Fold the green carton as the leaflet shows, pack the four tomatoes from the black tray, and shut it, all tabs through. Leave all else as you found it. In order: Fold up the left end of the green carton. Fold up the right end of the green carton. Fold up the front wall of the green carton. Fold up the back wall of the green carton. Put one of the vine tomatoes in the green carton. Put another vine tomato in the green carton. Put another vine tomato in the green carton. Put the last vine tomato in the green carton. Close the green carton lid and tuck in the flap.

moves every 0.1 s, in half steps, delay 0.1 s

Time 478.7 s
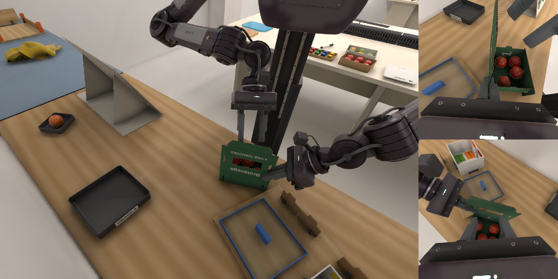C544 R532602351495580440400493499047e470560444 L543626339432571520529500596001e654555357

R498464484491540493500
R490472461492526495500
R484484442496512498500
R487506452500504500500
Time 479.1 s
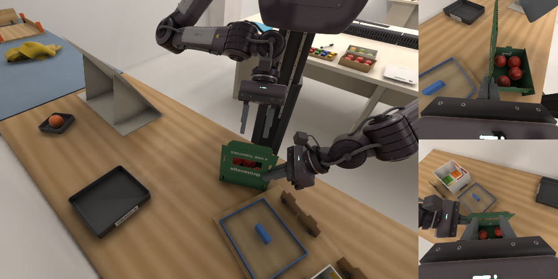C544 R531594346482577438404500527047e476565439 L543626339432571520529500596001e654555357

R494520477
R502516504
R505506525
R509504529
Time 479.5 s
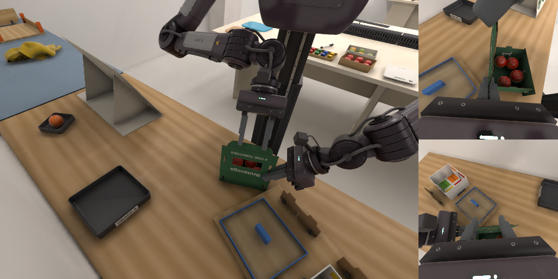C544 R530596340481577439404500529047e476564435 L543626339432571520529500596001e654555357

R507510525
R506514519
R505518513
R503520508
